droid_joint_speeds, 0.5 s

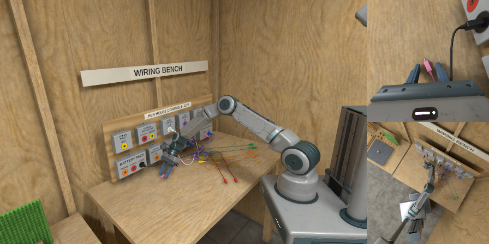R joints 46 60 23 78 23 40 -98, 673 -235 18, 41 40 -82, 71 -70 1, 41. Torso joints 520. Base. Camera 445 765 658, 9 -95 -31, -100 -8 -5

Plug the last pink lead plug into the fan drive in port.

[0.00, 0.02, 0.00, -0.01, 0.00, -0.01, -0.01, 0.63, 0.000, 0.000, 0.000, 0.000]
